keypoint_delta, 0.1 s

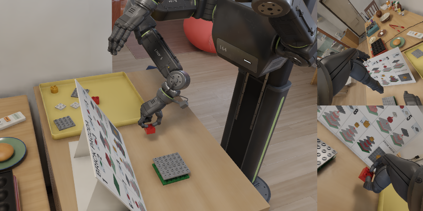R 24 752 908, 0 100 0, -94 0 -34, 7, tips 14 25 90, 15 52 91, 6 36 58, -8 35 51, -18 33 47. L -61 416 860, 0 100 0, 79 0 62, 81, tips 13 10 103, 18 -89 104, 3 -90 105, -11 -90 102, -24 -88 86. Base. Camera 828, 4 58 81, 100 -8 0

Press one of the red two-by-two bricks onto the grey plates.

R539497441496500498505500500t500502498i500498499m500500500r500500500l500500500 L500500500500500500500500500 B500500500
